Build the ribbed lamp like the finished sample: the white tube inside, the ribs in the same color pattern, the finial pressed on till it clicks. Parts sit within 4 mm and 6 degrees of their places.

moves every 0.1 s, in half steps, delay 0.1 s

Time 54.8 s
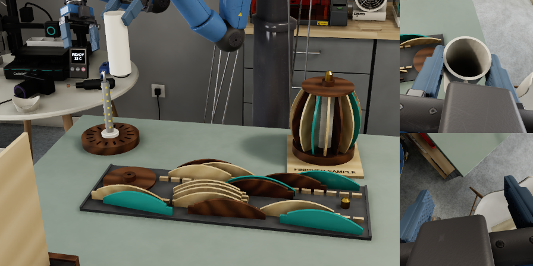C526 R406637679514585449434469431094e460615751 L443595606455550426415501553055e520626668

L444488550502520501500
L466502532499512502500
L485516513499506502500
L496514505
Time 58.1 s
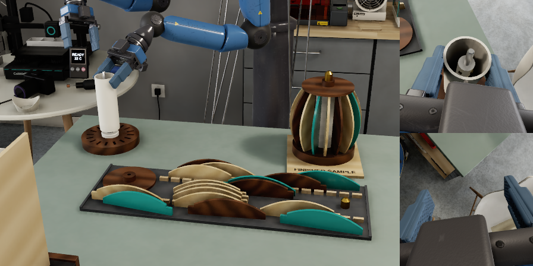C526 R406637679514585449434469431094e460615751 L432642615445550433422500563055e540626676

L499512502
L499514502
L500516500
L502516501
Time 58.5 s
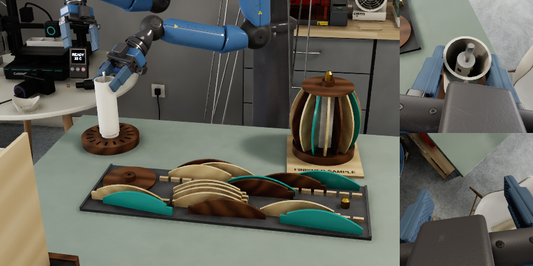C526 R406637679514585449434469431094e460615751 L432644615445550433422500563055e540626676

L502512501
hold
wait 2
L500498500500500500511
hold
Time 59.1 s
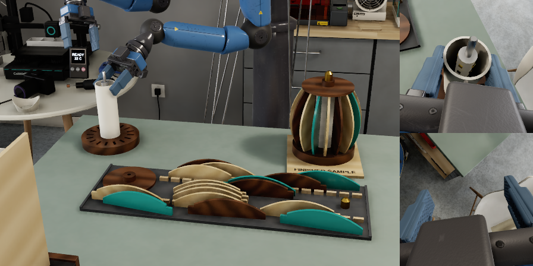C526 R406637679514585449434469431094e460615751 L432647616445550433422500563055e541626676

hold
hold
hold
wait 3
L513488515500500500509
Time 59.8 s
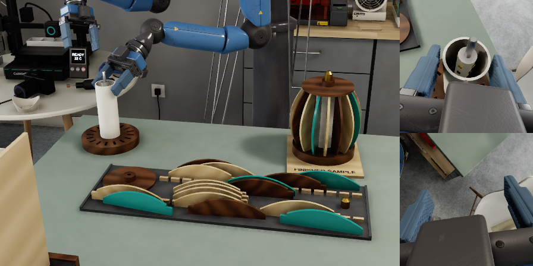C526 R406637679514585449434469431094e460615751 L432646615445550433422500563066e541626676

L528478529501502498460
L543482526503506490500
L553494510506512479500
L551506489508514473500
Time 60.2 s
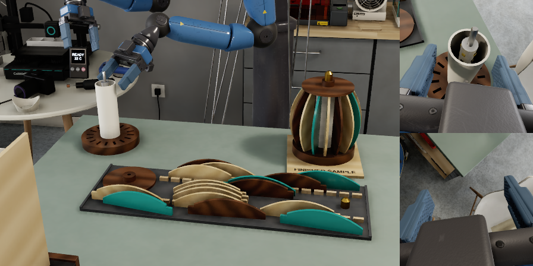C526 R406637679515585449434469431094e460615751 L437643620446552434424502565075e546626677

L544514473509516472500
L533520460510518470500
L523522450510520470500
L521524440509520472500
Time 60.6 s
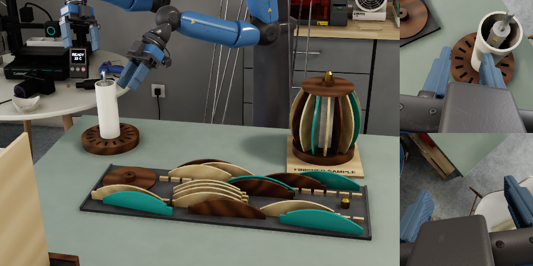C526 R407637679514585449434469431094e460615751 L447646615451568445434512574032e546625680

L522524431509522472500
L524526425509524472500
L526528419509524475500
L531528418509524475500
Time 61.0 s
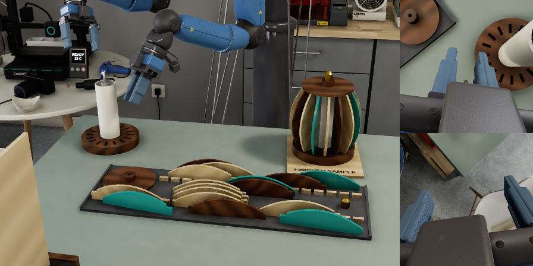C526 R406637679514585449434469431094e460615751 L452652600458581459451519585026e534627675

L533526417509526475500
L535524416509526475500
L537524415511526476500
L538524418511526476500
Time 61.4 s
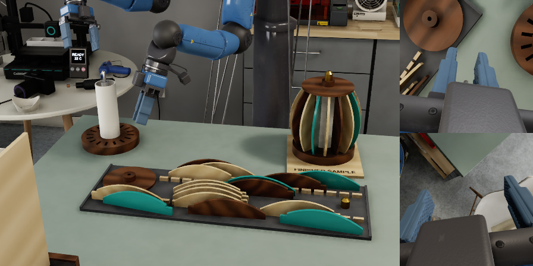C526 R406637679514585449434469431094e460615751 L459658581468591473472519594026e523625660

L541522418511526476500
L542520419511526476500
L544518420511526476500
L543518424511526476500
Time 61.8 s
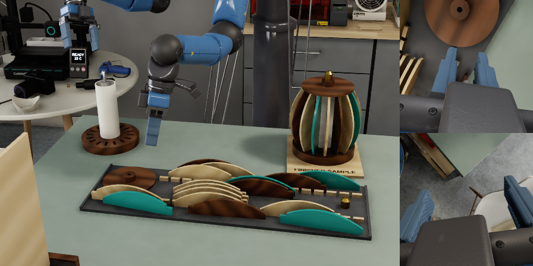C526 R406637679514585449434469431094e460615751 L468663563481597487495512599026e515619641

L541518430513526477500
L535518441510522480500
L527518455507518485500
L515522477503510490500
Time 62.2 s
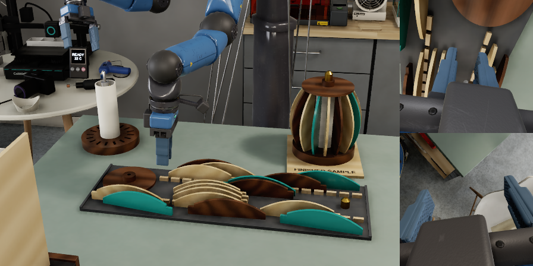C526 R406637679514585449434469431094e460615751 L477667547496600498516502599026e510607622

L507522490501504496500
L501514498
hold
hold
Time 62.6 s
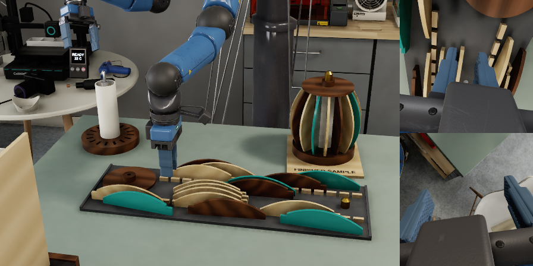C526 R406637679514585449434469431094e460615751 L479672544500600501521499598026e509603617

hold
L500522500
L499542502
L497546500
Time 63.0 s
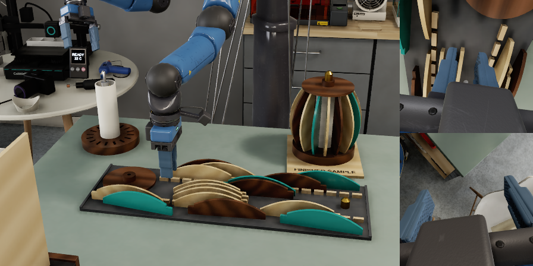C526 R406637679514585449434469431094e460615751 L479674544500600500521500598026e509603617

L498542499
L504530498
L510516497
L515506497
